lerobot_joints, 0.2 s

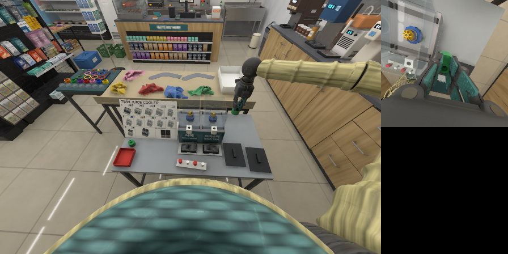R joints 112 52 64 108 -80 -78 54, 714 -265 337, 0 0 -100, -3 -100 0, 17. Torso joints 720. Base. Head 1 50. Camera 127 1 844, 64 2 -77, 3 -100 0
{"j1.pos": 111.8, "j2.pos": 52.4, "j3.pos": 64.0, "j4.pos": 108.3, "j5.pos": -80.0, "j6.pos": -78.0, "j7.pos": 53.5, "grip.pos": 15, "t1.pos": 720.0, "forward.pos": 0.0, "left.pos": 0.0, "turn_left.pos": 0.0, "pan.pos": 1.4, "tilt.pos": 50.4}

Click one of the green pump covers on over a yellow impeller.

{"j1.pos": 113.4, "j2.pos": 49.5, "j3.pos": 66.2, "j4.pos": 106.9, "j5.pos": -77.1, "j6.pos": -80.6, "j7.pos": 54.9, "grip.pos": 8, "t1.pos": 720.7, "forward.pos": 0.0, "left.pos": 0.0, "turn_left.pos": 0.0, "pan.pos": 1.4, "tilt.pos": 50.4}
